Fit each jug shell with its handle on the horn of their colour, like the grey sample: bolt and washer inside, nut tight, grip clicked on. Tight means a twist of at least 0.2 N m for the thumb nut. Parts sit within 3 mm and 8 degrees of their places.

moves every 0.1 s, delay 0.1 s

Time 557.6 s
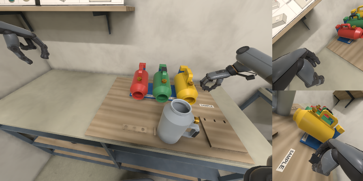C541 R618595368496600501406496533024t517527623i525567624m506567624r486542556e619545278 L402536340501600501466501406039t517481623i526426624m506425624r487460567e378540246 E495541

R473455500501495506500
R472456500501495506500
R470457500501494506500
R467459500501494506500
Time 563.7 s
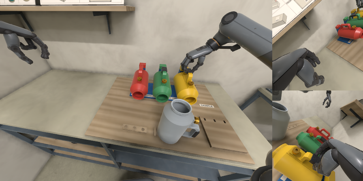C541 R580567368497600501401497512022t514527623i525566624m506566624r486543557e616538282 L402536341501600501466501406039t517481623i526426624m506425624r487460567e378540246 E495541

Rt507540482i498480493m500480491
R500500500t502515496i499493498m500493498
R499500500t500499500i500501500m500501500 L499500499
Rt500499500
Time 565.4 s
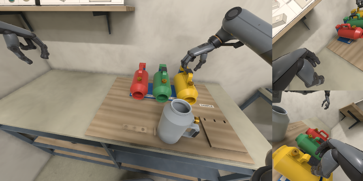C541 R580562368496600501401496512039t517519623i526574624m506574624r487540567e615537283 L402536340501600501466501406039t517481623i526426624m506425624r487460567e378540245 E495541

R501496500
R500499500
hold
hold
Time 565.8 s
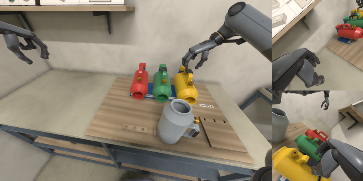C541 R580560368496600501401496512039t517519623i526574624m506574624r487540567e614537284 L402536340501600501466501406039t517481623i526426624m506425624r487460567e378540245 E495541

R502498502500502500500i500501500m500501500
R506497504500505500500
R511496508500509500500
R516496512499514500500
R519498515499517499500
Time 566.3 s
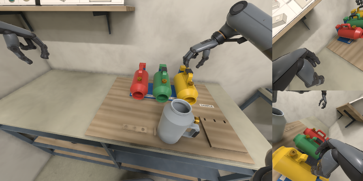C541 R583559371496600501402496522040t517519623i526575624m506575624r487540567e614536284 L402536340501600501466501406039t517481623i526426624m506425624r487460567e378540245 E495541

R520502516500518499500
R521505517500519499500
R522509517499520500500
R522514516499519500500
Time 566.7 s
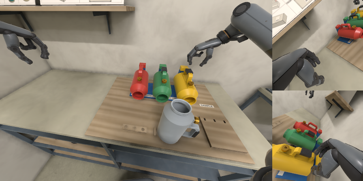C541 R592560378497600500412497548040t517519623i526575624m506575624r487540567e614536284 L402536340501600501466501406039t517481623i526426624m506425624r487460567e378540245 E495541

R522519516500519499500e503501497
R521525516500518499500
R519532515500517499500
R518540515500516499500
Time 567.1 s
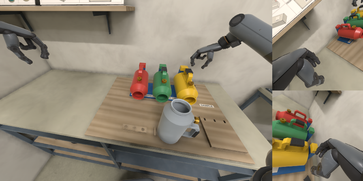C541 R601570385498600500429499570040t517519623i526575624m506575624r487540567e615539283 L402536340501600501466501406039t517481623i526426624m506425624r487460567e378540246 E495541

R518546514500516499500
R517550513500515499500
R516550512501514499500
R515547512501513499500e499512503
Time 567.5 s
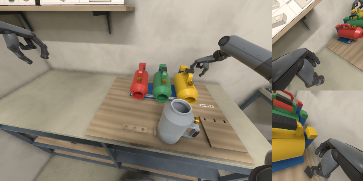C541 R609590391499600499447500585040t517519623i526575624m506575624r487540567e616545283 L402536340501600501466501406039t517481623i526426624m506425624r487460567e378540245 E495541

R513542511500512499500
R509530508500509499500
R505520504501505500500
R503508501501502500500
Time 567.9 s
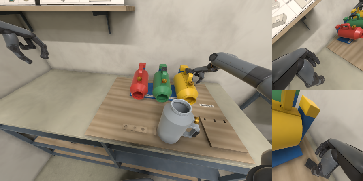C541 R614605395500600499461501592040t517519623i526575624m506575624r487540567e615549285 L402536340501600501466501406039t517481623i526426624m506425624r487460567e378540245 E495541

hold
hold
hold
R500502501
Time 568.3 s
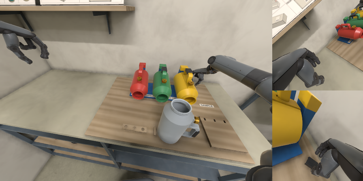C541 R614607395500600500461500592040t517519623i526575624m506575624r487540567e615549285 L402536340501600501466501406039t517481623i526426624m506425624r487460567e378540246 E495541

R500506501
R499511500
R499514500
R500516500
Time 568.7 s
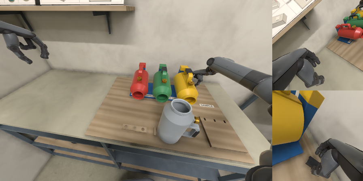C541 R614611395500600500461500592040t517519623i526575624m506575624r487540567e615551286 L402536340501600501466501406039t517481623i526426624m506425624r487460567e378540246 E495541

R501515500499501500500
R500510500
R499505500500500500500
hold
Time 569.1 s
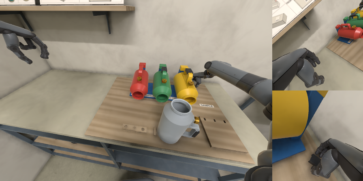C541 R614615395500600499462501592040t517519623i526575624m506575624r487540567e614553287 L402536340501600501466501406039t517481623i526426624m506425624r487460567e378540246 E495541

hold
Rt500502500i500498500m500498500
Rt500504500i500496500m500496500
Ri500496500m500496500
Rt500503500i500496500m500496500
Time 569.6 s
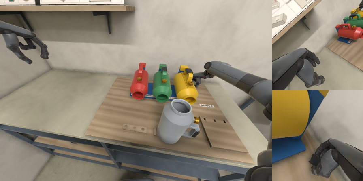C541 R614615395500600499462501592034t517522623i526572624m506572624r487540567e614553287 L402536340501600501466501406039t517481623i526426624m506425624r487460567e378540246 E495541

Rt500503500i500496500m500496500
Ri500496500m500496500
Rt500503500i500496500m500496500
Ri500496500m500496500
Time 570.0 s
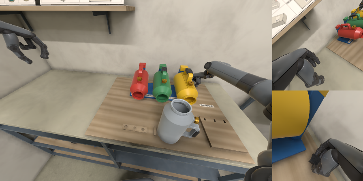C541 R614615395500600499462501592027t517524623i525567625m506567624r487540567e614553287 L402536340501600501466501406039t517481623i526426624m506425624r487460567e378540246 E495541

Rt500498500i500498500m500501500
Rt500505499m500499499r500500499
Rt501511498i500496499m500496498r500500497
Rt501516497i500494498m500493498
Rr500500497
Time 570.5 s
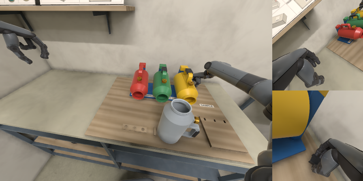C541 R614615395500600499462501592025t517525623i525567625m506567624r487540565e614553287 L402536340501600501466501406039t517481623i526426624m506425624r487460567e378540246 E495541

Rt501514497i499492498m500492498r500500497
Rr500500497
Rr500500497
Rr500500497
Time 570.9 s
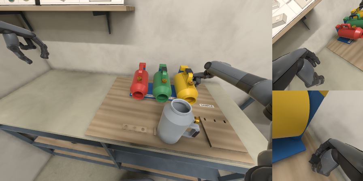C541 R614615395500600499462501592024t517526623i525566624m506566624r487540561e614553287 L402536340501600501466501406039t517481623i526426624m506425624r487460567e378540246 E495541

hold
R500497500t502515496r500501498
R500491500
R498482500
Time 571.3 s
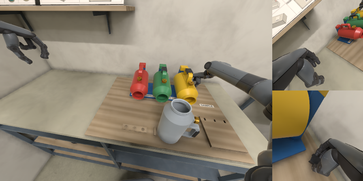C541 R614615395500600499462501592024t517526623i525566624m506566624r487541558e614552286 L402536340501600501466501406039t517481623i526426624m506425624r487460567e378540246 E495541

R494473499500498499500r500501499
R490463498500497499500e502483497
R487456498500496499500e501481497
R483453498500495499500r500501499e500483497
